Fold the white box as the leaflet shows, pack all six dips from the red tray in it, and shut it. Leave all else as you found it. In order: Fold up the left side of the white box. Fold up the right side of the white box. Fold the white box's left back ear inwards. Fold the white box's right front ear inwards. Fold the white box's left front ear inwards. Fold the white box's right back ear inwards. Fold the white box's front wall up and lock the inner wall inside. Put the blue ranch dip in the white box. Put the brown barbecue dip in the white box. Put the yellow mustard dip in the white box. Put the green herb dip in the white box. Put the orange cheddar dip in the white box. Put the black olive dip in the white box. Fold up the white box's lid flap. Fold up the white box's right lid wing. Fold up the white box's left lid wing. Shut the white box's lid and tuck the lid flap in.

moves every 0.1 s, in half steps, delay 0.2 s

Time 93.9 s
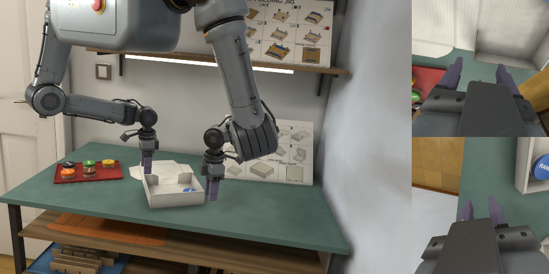C517 R516628495500600500470500595034e532548421 L446628545501600500531500405070e381550486

L402500527
L404500528
L402500527
L402500527
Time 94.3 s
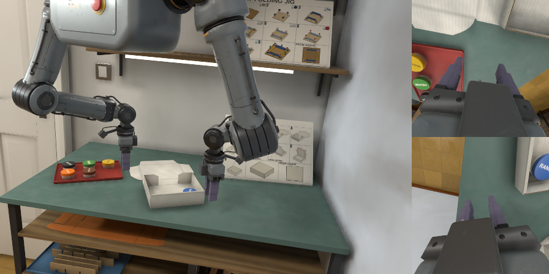C517 R516628495500600500470500595034e532548421 L421628551501600500531500405070e382548477

L402500527
L402500530
L406506527
L430522519
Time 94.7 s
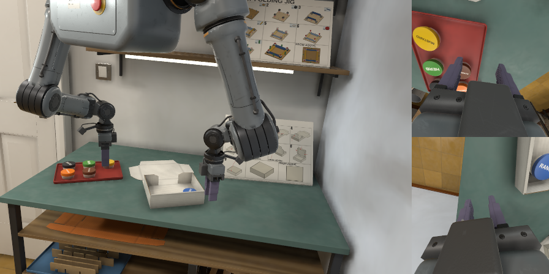C517 R516628495500600500470500595034e532548421 L402628557501600500531500405070e387549477

L461536511
L484526504
hold
L500500500
